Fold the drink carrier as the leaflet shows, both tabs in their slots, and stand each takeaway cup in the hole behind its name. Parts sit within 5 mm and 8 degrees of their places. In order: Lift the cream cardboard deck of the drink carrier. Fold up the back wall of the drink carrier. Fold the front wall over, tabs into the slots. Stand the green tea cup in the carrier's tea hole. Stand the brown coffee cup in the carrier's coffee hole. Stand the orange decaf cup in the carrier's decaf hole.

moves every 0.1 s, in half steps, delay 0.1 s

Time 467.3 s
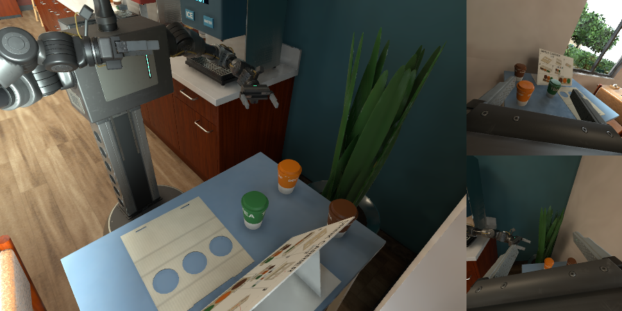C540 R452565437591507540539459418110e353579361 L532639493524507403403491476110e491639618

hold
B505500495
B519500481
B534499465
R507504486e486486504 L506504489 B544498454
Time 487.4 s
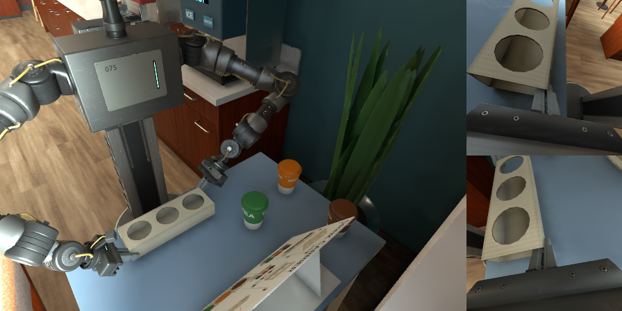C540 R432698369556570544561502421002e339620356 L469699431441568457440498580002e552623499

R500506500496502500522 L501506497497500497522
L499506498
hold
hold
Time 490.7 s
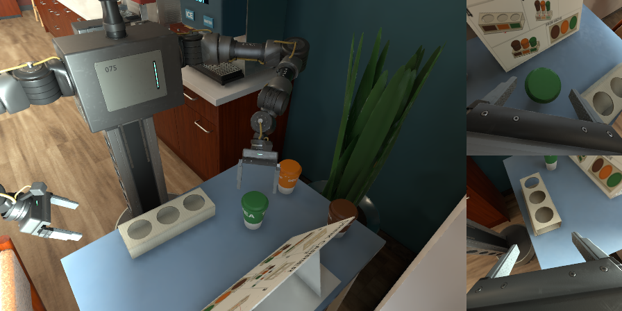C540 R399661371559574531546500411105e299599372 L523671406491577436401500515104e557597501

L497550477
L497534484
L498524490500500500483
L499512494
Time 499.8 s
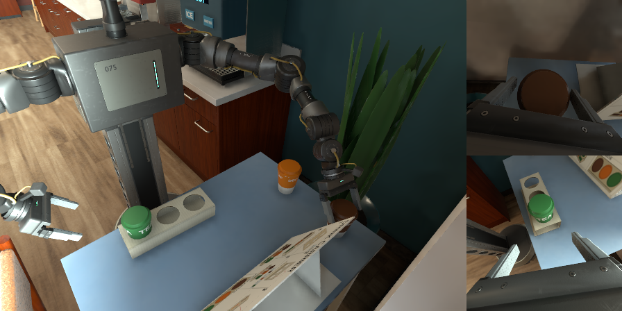C540 R399661371559574531546500411105e299598372 L594682394530576443412500453089e552604488

hold
hold
hold
L492478501500502500500e505476502
L477456503500506500500e510460518
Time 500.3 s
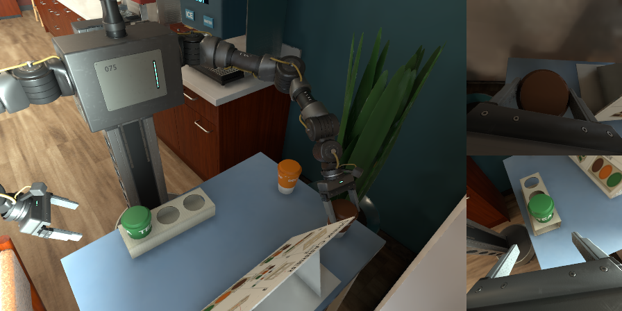C540 R399661371559574531546500411105e299598372 L594681395530577443411500454089e552603488

L446434506500516500500
L412432514500526500500
L386440514500536500500
L372454516500540500500
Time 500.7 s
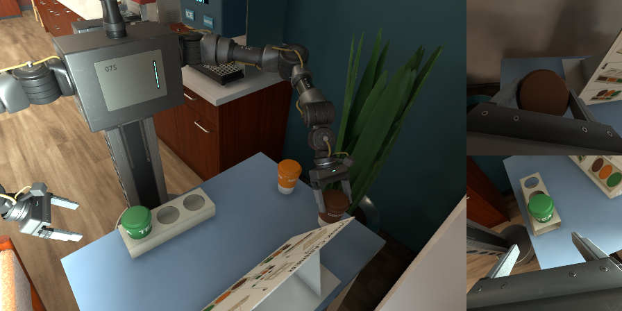C540 R399661371559574531546500411105e299598372 L579669397521577439405500468089e556593497

L367468516500540500500
L367474516500542500500
L363478516500542500500
L361480517500542500500
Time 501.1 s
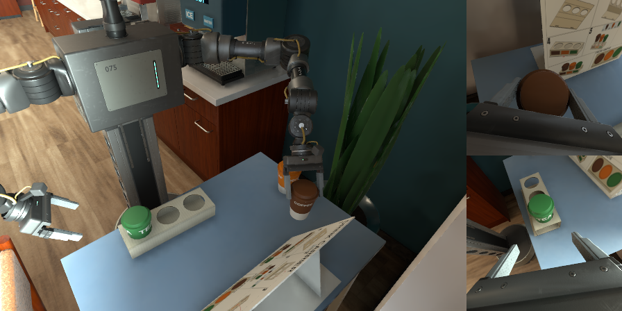C540 R399661371559574531546500411105e299598372 L553664400503577436400501495089e557590503

L362484519499542503500e500486504
L362486519499544503500
L365488520500544500500
L360490519500544500500
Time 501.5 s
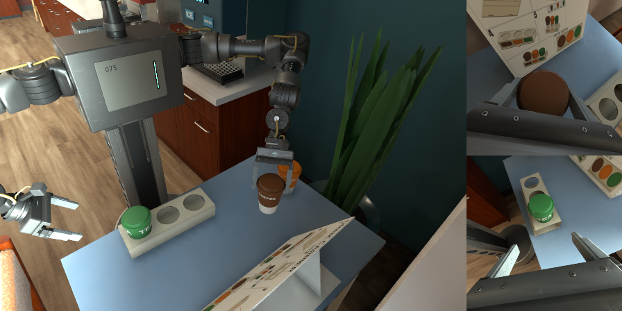C540 R399661371559574531546500411105e299598372 L526662404485577438403500524089e557588503

L363492520500542500500
L363494520501542502500e488492457
L365496520500542500500e488494453
L365498520498542501500e482498443
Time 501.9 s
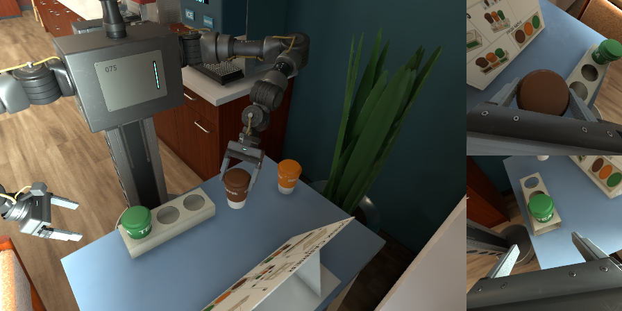C540 R399661371559574531546500411105e299598372 L499661408468577445414500551089e555586495

L365502521498542501500e480502439
L372506523501540502500e472504431
L394508518501534502500
L423514514500524500500
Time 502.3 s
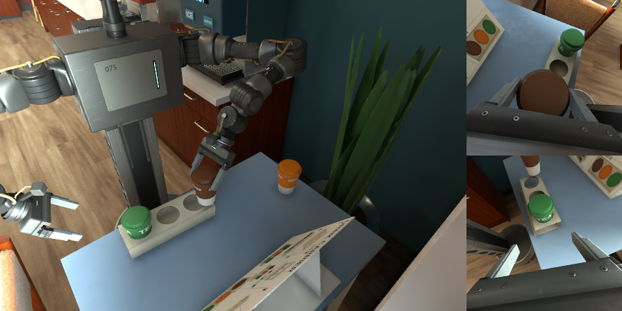C540 R398661371559574531546500411105e299598372 L474662412454577455430500572089e550587482

L457508508500514500500
L481504506
hold
hold
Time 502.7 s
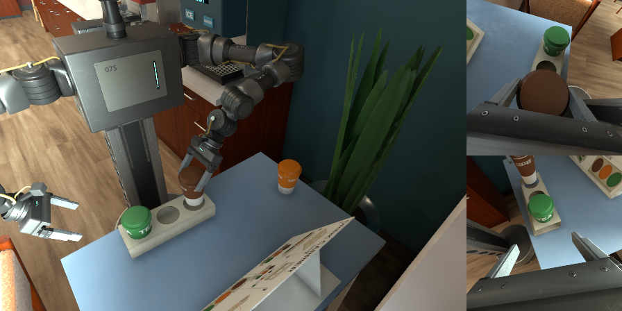C540 R399661371559574531546500411105e299598372 L468664413451577458435500576089e548589478

hold
L500520500
L500542500
L501556502
